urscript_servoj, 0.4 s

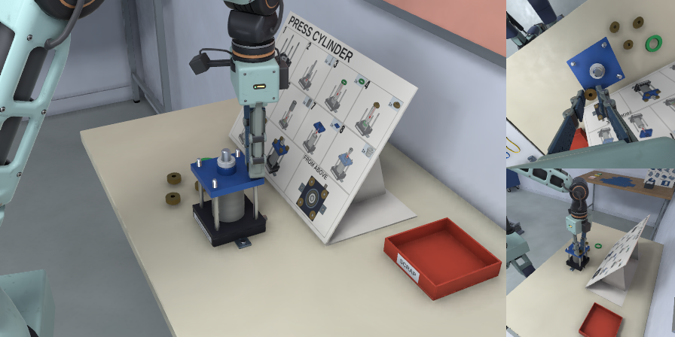R joints -7 24 35 95 -15 66 -132, 437 274 947, 0 0 -100, 4 100 0, 26. Torso joints 245. Base. Camera 256 -566 1474, 17 83 -54, 98 -21 -1
servoj([-0.1244, 0.4189, 0.6127, 1.6496, -0.2588, 1.1556, -2.3013])
rq_move(206)
set_torso([0.245])
set_base([0.000, 0.000, 0.0000])

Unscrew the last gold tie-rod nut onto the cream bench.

servoj([-0.1493, 0.3645, 0.6065, 1.5733, -0.2140, 1.2699, -2.1742])
rq_move(254)
